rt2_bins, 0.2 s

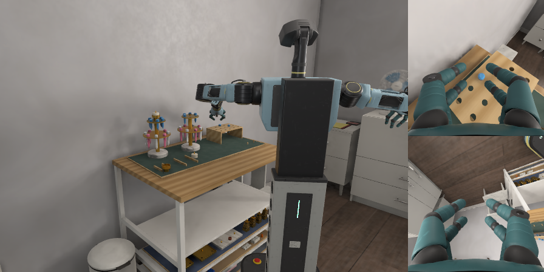R 401 -626 215, 37 18 -91, -45 90 0, 34, tips 18 -25 131, 19 25 131, -19 25 131, -19 -25 131. L 718 384 168, 77 -1 -64, -1 -100 0, 33, tips 19 24 131, 19 -24 131, -19 -25 131, -19 24 131. Base. Camera -1276 296 606, 96 9 -28, 9 -100 0

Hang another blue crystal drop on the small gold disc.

0 128 128 128 128 128 128 179 128 128 128 128 128 128 128 128 128 128 128 128 132 124 125 127 126 129 181 128 128 128 128 128 128 128 128 128 128 128 128 128 128 128
